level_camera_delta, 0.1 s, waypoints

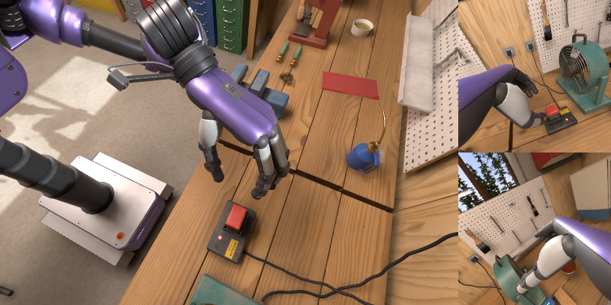R -231 269 -223, 87 47 15, 20 -6 -98, 168, tips 26 -19 216, 37 182 218, 7 183 219, -22 184 213, -49 181 180. L 18 451 161, 2 90 -44, -90 21 39, 75, tips 26 -31 218, 37 -132 220, 7 -132 219, -22 -133 213, -48 -137 191. Camera 681, -1 89 46, 100 1 0

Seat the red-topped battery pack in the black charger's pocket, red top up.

R501500500500500500500 L498484508501501501501t500501500i500500500r500500500l500500500
